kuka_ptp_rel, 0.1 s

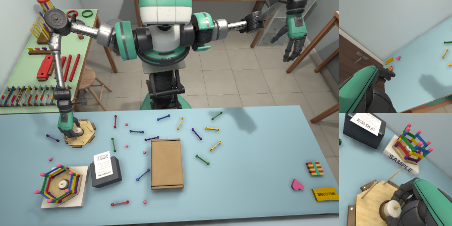R joints 42 119 -65 112 87 -19 26, 385 -557 39, 0 1 -100, 96 -27 0, 28, tips 15 24 124, 21 68 125, 4 67 125, -12 62 122, -27 63 109. L joints 115 94 -49 105 96 -106 13, 359 458 400, 1 0 -100, -100 0 -1, 96, tips 15 12 123, 21 -106 124, 4 -106 125, -13 -107 122, -28 -104 102. Torso joints 195. Base. Camera 847 -149 912, -47 11 -88, 21 98 1

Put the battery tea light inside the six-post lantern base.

R: PTP_REL {A1 0.04, A2 -0.14, A3 0.00, A4 -0.16, A5 0.59, A6 -0.19, A7 -0.54}
R: GRIP(13.1)
